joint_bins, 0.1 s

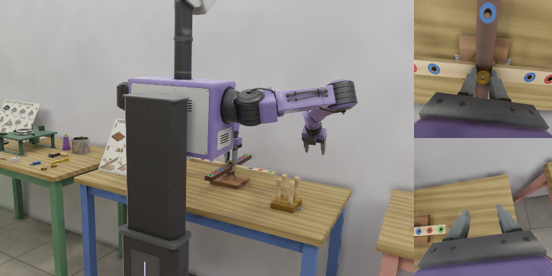R joints 115 64 48 102 57 49 36, 612 -351 227, 57 1 -82, 1 -100 0, 61. L joints 88 7 63 55 83 79 -165, 597 52 114, 0 0 -100, 13 99 0, 30. Torso joints 833. Base. Camera -1080 -696 636, 86 45 -22, 47 -88 3

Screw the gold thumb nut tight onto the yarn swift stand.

128 128 128 128 128 128 128 165 128 128 128 128 128 128 128 4 128 128 128 128
